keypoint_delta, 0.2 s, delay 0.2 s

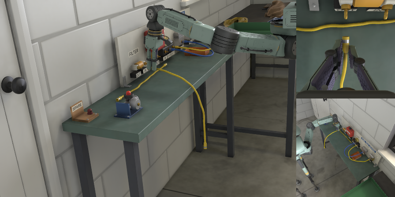R -23 478 1711, -15 99 8, 46 0 89, 12. Base. Camera 1361, -3 35 94, 100 9 0

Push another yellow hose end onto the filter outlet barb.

R500500500505500510495500490
